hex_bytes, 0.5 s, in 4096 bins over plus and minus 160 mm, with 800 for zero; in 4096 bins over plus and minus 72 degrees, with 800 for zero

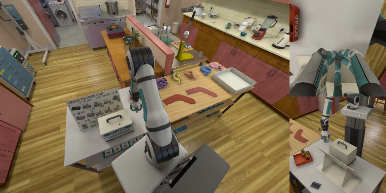R -76 859 554, 0 100 0, -49 0 -87, 20, tips 0 -16 146, 16 -5 146, 10 15 146, -11 15 146, -16 -6 146. Base. Camera 1018, 0 77 64, 100 0 0

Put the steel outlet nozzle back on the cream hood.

8A0AD04FF80180159DF7C800800800800800800800800800800800800800800800800800800
